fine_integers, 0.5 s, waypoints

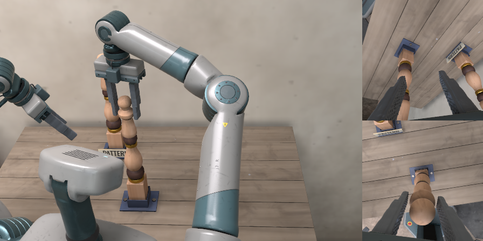R 522 135 362, 0 0 -100, -4 -100 0, 56. L 441 291 331, 41 -29 -87, 59 81 0, 64. Base. Camera -402 -395 1075, 76 30 -58, 33 -94 -5
52238,13466,36155,31376,-675,-5,5576,44134,29132,33110,8168,25048,-2135,6395,0,0,0

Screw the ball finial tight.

52214,13527,36205,31349,227,-21,4076,44111,29106,33117,8179,25040,-2144,6395,0,0,0
